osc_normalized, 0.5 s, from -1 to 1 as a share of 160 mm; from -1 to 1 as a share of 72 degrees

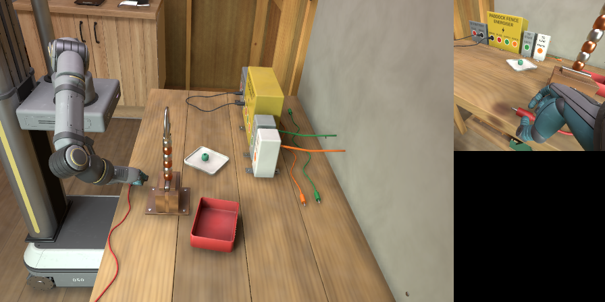R 318 -400 6, 0 54 -84, 100 -1 0, 10, tips 14 23 91, 14 55 92, 6 37 62. Base. Camera 487 -1123 644, 9 81 -58, 100 -6 8

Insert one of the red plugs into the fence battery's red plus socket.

[-0.002, 0.001, -0.015, 0.000, 0.000, 0.000, 0.83, 0.001, -0.021, 0.001, 0.005, -0.045, 0.001, 0.000, 0.000, 0.000, 0.000, 0.000, 0.000]
